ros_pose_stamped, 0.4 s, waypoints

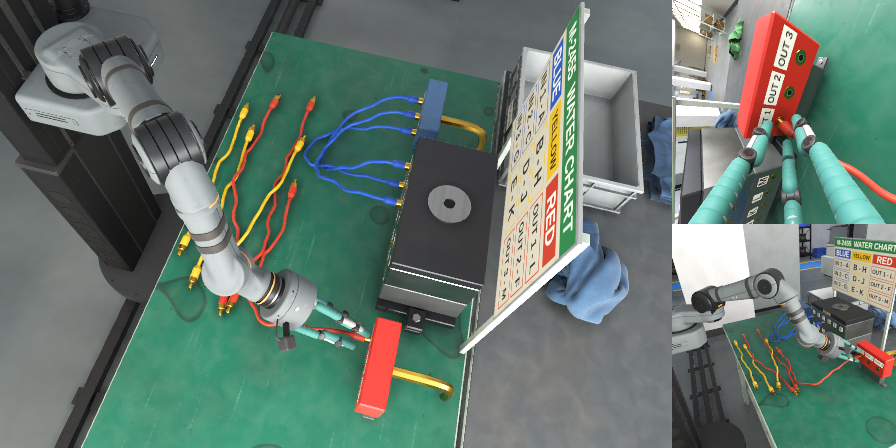R 743 -350 107, 82 0 -58, -30 -86 -41, 36. Base. Camera 717 -647 1081, -6 48 -88, 97 23 6
pose: {position: {x: 0.7428, y: -0.3504, z: 0.1066}, orientation: {x: -0.857, y: 0.234, z: -0.444, w: 0.120}}
gripper: {position: 0.0359}
base: {forward: 0.0000, left: 0.0000, turn_left: 0.000}

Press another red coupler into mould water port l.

pose: {position: {x: 0.7053, y: -0.3461, z: 0.1384}, orientation: {x: -0.860, y: 0.224, z: -0.442, w: 0.124}}
